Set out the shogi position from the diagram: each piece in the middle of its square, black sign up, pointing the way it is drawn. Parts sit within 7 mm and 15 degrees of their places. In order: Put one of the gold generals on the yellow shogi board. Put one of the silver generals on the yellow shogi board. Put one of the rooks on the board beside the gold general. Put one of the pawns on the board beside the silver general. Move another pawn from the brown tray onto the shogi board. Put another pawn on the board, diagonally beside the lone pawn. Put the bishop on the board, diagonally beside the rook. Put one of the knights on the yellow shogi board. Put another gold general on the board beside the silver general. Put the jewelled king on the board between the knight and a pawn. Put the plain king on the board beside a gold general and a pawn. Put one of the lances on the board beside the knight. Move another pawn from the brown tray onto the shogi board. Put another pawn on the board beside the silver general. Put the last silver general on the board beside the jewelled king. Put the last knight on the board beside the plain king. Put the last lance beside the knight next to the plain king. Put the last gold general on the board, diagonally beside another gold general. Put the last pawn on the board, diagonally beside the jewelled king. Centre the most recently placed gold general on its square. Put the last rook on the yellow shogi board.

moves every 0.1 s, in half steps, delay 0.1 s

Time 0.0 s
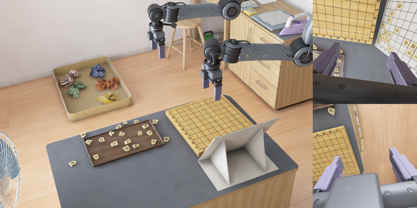C536 R485749695500600500463500593094e574701710 L542753606500600500537500407094e633706603

hold
L500500498
L495498495499502502500
L487492487493508506500
L480488478490512509500
L472484470487516513500
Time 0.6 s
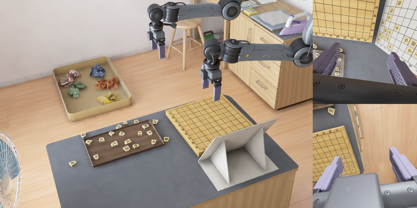C536 R485749695500600500463500593094e574701710 L541752605498600498534499406094e632706602

L467480467483522516500
L462474460479528517500
L456468455476532520500
L454464453472536521500
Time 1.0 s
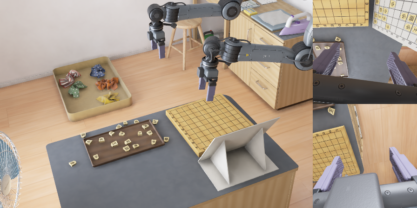C536 R485749695500600500463500593094e574701710 L534748597485598487519489402094e631705593

L454462453470540519500
L456460455468544520500
L460462454467550518500
L469464456464552515500
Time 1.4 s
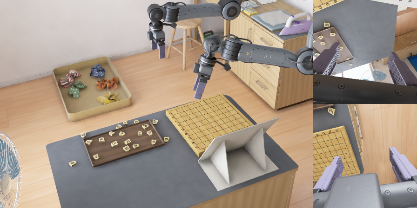C536 R485749695500600500463500593094e574701710 L523739586461588471489465407094e630699572

L477468456463554511500
L489476455462556505500
L502486454463556500500e513442408
L517494449464556494500e517432408
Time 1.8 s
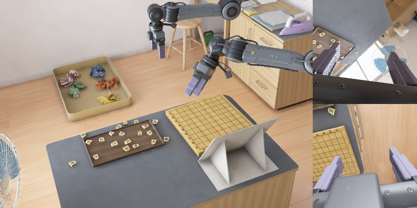C536 R485749695500600500463500593094e574701710 L519733577445577468461442428094e631692557

L533504441464554488500e525428414
L549512437467552483500e535424420
L565520429472548478500e540420427
L582524421475544473500e548418433
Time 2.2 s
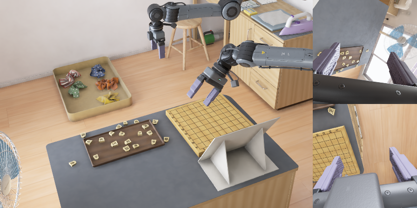C536 R485749695500600500463500593094e574701710 L526733565438573472434432469094e636676537

L600528417477540471500e554418442
L614528416482536467500e558418451
L626526415487530464500e563422461
L635520421492524465500e567424470
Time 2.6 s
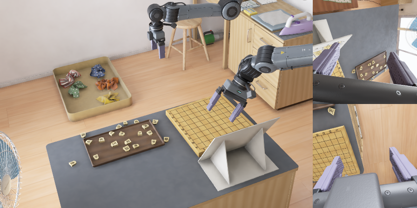C536 R485749695500600500463500593094e574701710 L547739547447582477416446504094e648658524

L644518429496520464500e569428478
L645512437500516465500e571434485
L644508450505512468500e568442494
L643506462507508470500e568450500
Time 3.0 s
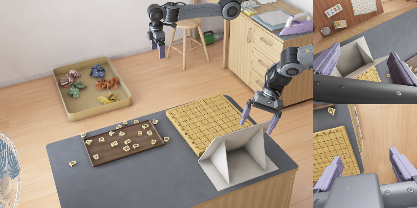C536 R485749695500600500463500593094e574701710 L582743529469593481406473521094e667639519

L634502475510506473500e563456506
L624498485511502477500
L612498494511500479500
L599498501512500481500
